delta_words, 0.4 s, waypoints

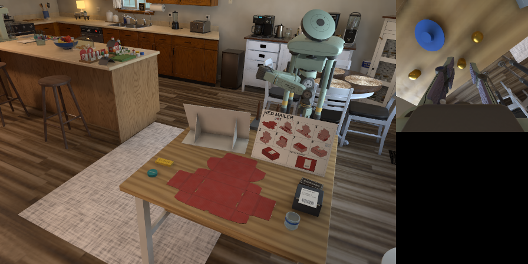R 769 885 1763, 0 100 0, -33 0 95, 34. Base. Camera 927, 1 48 88, 100 -2 0

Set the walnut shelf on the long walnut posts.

R right 6 up 60 near 6 ccw 25 open 40 B500500500
